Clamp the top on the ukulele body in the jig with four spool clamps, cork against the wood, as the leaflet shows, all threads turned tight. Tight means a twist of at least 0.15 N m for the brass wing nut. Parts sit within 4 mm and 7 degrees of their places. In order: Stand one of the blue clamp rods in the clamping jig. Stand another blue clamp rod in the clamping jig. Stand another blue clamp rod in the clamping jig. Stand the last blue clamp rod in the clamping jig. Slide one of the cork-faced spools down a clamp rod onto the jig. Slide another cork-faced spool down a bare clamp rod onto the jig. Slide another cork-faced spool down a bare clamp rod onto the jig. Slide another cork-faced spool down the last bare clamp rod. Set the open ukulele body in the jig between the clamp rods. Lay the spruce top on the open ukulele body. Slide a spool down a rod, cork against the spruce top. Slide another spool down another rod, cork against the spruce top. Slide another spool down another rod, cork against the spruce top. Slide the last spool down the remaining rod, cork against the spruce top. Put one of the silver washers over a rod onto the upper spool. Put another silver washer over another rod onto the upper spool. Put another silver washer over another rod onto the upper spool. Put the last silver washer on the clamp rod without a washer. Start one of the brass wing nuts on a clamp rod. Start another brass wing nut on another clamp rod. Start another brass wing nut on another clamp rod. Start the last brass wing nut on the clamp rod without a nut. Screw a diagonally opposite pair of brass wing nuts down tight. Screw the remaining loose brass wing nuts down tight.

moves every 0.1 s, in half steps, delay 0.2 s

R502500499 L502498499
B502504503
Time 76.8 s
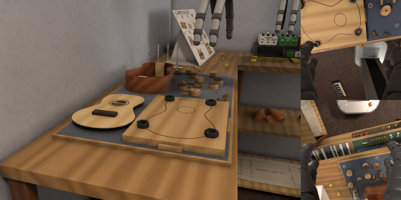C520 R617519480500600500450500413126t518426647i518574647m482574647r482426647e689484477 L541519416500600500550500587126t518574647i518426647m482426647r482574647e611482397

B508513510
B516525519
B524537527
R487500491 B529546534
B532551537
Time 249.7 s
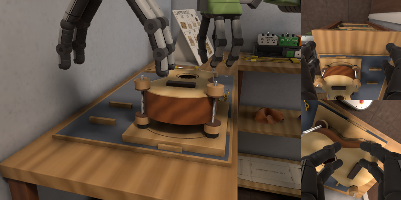C520 R539529402499600499521499402032t519476647i518524646m482524647r482476646e603494437 L489519342500600500405500531126t518571647i518429647m482429647r482571647e561482353

R528502608
R528506608
R528516606e551494528 Le498502501
R528526606
R529534604
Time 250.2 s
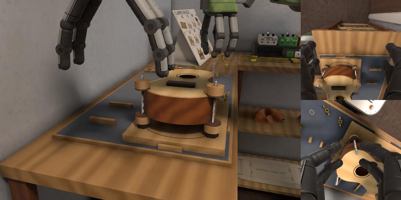C520 R546530429500600499521499402032t519476647i518524646m482524647r482476646e616494449 L489519342500600500405500531126t518571647i518429647m482429647r482571647e561482352

R528536602
R527534603
R527534603
R527534603
R527534603
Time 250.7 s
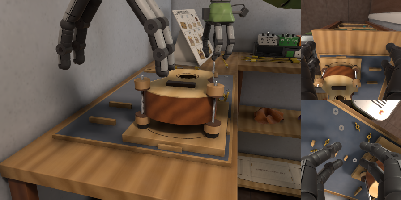C520 R553537456500600499521499402032t519476647i518524646m482524647r482476646e627496452 L489519342500600500405500531126t518571647i518429647m482429647r482571647e561482352

R527534605
R527534605
R527534603
R527534603
R527534603
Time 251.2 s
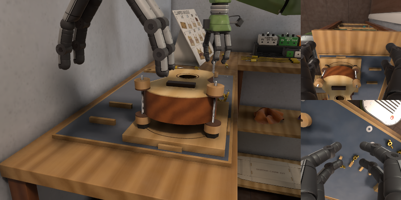C520 R560546483500600499521499402032t519476647i518524646m482524647r482476646e629499452 L489519342500600500405500531126t518571647i518429647m482429647r482571647e561482352

R527534603
R522536585
R517540566
R510530537
R504512514
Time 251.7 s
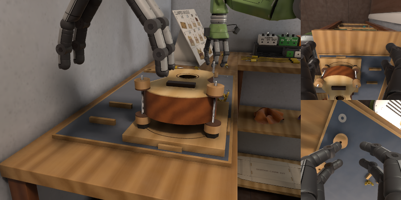C520 R566556509500600499521499402032t519476647i518524646m482524647r482476646e623501458 L489519342500600500405500531126t518571647i518429647m482429647r482571647e561482352

R502500501
hold
hold
hold
R500514500e500516500
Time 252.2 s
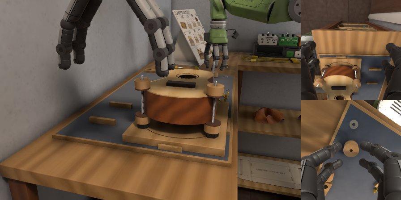C520 R568560513500600500521500402031t519476647i518524646m482524647r482476646e622502459 L489519342500600500405500531126t518571647i518429647m482429647r482571647e561482352

R500528500
R502532499
R500526500
R501518498
hold
